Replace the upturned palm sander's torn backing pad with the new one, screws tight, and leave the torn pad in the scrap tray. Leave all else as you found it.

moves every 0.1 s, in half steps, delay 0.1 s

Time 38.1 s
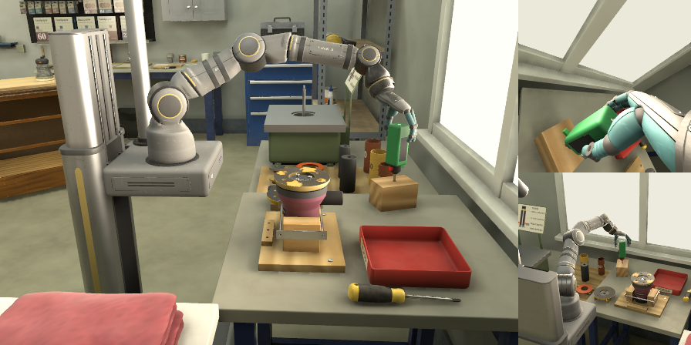C520 R590574538504600496554494416064t513501604i517578605m503578606e493525570

R453412462502494501500
R429428442502492501500
R409438428500490500500
R397444421499488502500
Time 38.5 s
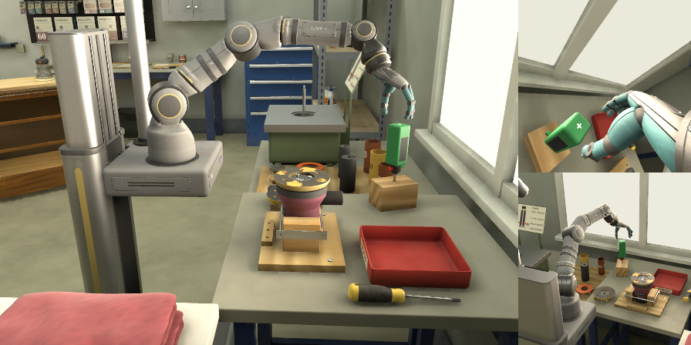C520 R584559534504600497556495417064t513501604i517578605m503578606e488516568

R395446420500488503500
R393446419500488503500
R395446417502488501500
R395446417502488501500
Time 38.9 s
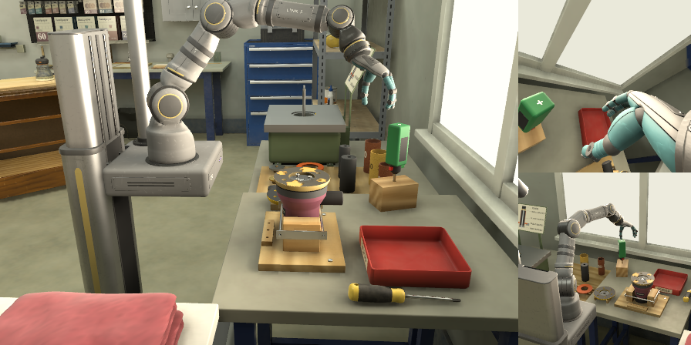C520 R567550522504600497561495421064t513501604i517578605m503578606e473501565

R395446417502488501500
R396444418499488502500
R396444418499488502500
R396444418499488502500
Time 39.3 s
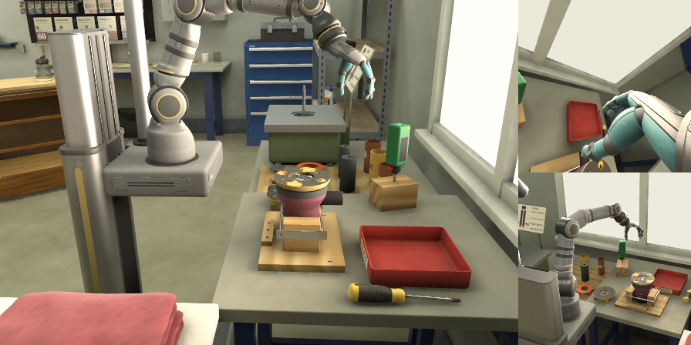C520 R549540507504600497567495426064t513501604i517578605m503578606e454493557

R396446418502488501500
R397446417502488501500
R399448421502488501500
R407450427500488503500
